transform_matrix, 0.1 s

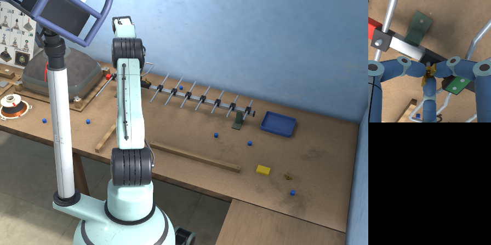R 531 330 824, 0 1 -100, 1 -100 -1, 9, tips 0 -14 132, 11 6 131, -10 5 131. Base. Camera -751 -471 1915, 68 28 -68, 38 -92 0
matrix: 1.000 0.009 -0.001 0.531 0.009 -1.000 0.007 0.330 -0.001 -0.007 -1.000 0.824; gripper: 0.009; thumb: 0.000 -0.014 0.132; index: 0.011 0.006 0.131; middle: -0.010 0.005 0.131
base: 0.000 0.000 0.000

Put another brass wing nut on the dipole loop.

matrix: 1.000 0.009 -0.001 0.530 0.009 -1.000 0.007 0.329 -0.001 -0.007 -1.000 0.819; gripper: 0.000; thumb: 0.000 -0.008 0.128; index: 0.005 -0.001 0.126; middle: -0.005 0.002 0.128
